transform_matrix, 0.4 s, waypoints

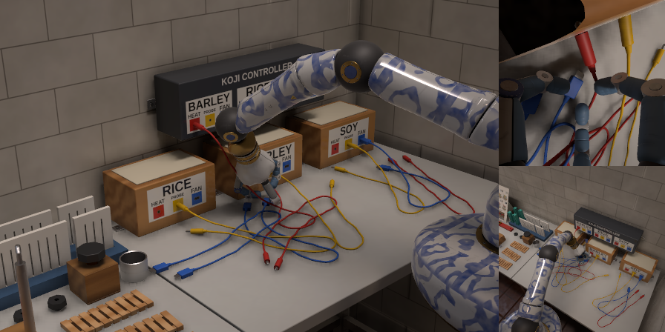R 667 57 823, 12 -51 -85, -75 -60 26, 32, tips 0 -24 133, 20 13 133, -20 12 133. Base. Camera -500 1107 1548, 70 -60 -38, -65 -76 -1
matrix: 0.645 -0.754 0.122 0.667 -0.609 -0.604 -0.515 0.057 0.462 0.257 -0.849 0.823; gripper: 0.032; thumb: 0.000 -0.024 0.133; index: 0.020 0.013 0.133; middle: -0.020 0.012 0.133
base: 0.000 0.000 0.000

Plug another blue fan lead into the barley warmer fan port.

matrix: 0.651 -0.749 0.126 0.667 -0.602 -0.611 -0.514 0.057 0.462 0.258 -0.848 0.831; gripper: 0.031; index: 0.020 0.012 0.133
